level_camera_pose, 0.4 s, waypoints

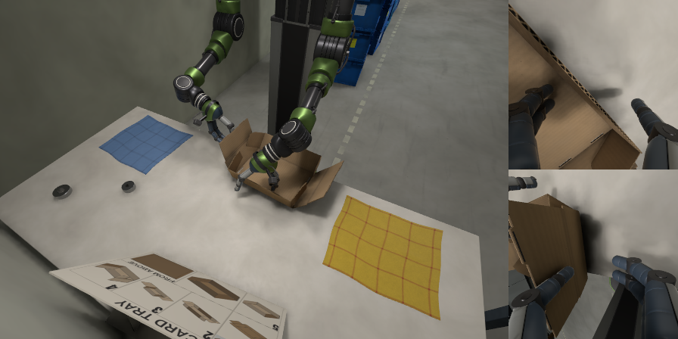R -115 603 689, 44 85 -29, -71 53 47, 55, tips 0 -37 146, 12 35 146, -12 35 146. L -5 651 488, -23 97 -6, -94 -24 -25, 112, tips 0 65 146, 12 -64 147, -12 -64 147. Base. Camera 693, -1 76 66, 100 2 0
R471651422544585471429553547055t500500500i500500500m500500500 L499663372477597494406476475112t500500500i500500500m500500500 B500500500

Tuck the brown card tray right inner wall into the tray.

R471651422544585471429553547054t500501499 L508663366477597494406476476112i500501500m500501500
